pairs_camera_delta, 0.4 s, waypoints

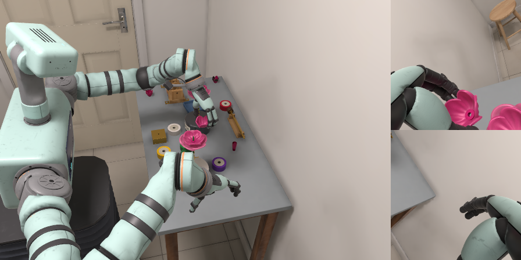R 46 176 774, -1 75 66, 88 -31 36, 81, tips 13 -20 98, 18 98 99, 3 98 100. L 27 -28 1020, -1 74 67, -71 -48 52, 41, tips 13 -11 104, 18 -66 106, 4 -64 105. Base. Camera 1754, 1 -75 -67

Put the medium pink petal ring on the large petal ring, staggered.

R: position x=+0 y=-1 z=+1 grip=-1 thumb thumb_x=+0 thumb_y=+0 thumb_z=+0 index index_x=+0 index_y=+1 index_z=+0 middle middle_x=+0 middle_y=+0 middle_z=+0 | L: position x=-20 y=+15 z=+20 rotation rx=+0.0 ry=-0.7 rz=-0.3 grip=-3 thumb thumb_x=+0 thumb_y=-3 thumb_z=+0 index index_x=+0 index_y=+2 index_z=+0 middle middle_x=+0 middle_y=+0 middle_z=+0 | base forward=-1 left=+0 turn_left=+0.0
